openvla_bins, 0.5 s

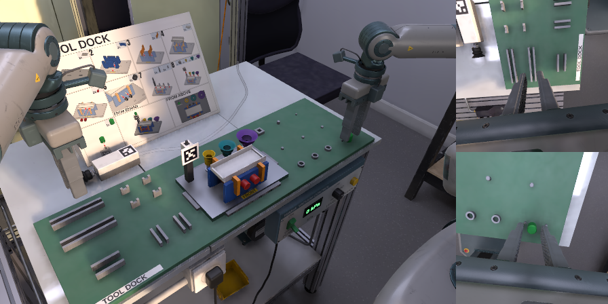R 333 -52 972, -2 76 65, 79 -38 48, 36. L -277 60 647, -2 76 65, 66 50 -56, 22. Base. Camera 1485, 2 -76 -65

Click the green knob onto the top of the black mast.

128 128 128 128 128 128 0 128 128 128 128 128 128 43 128 128 128
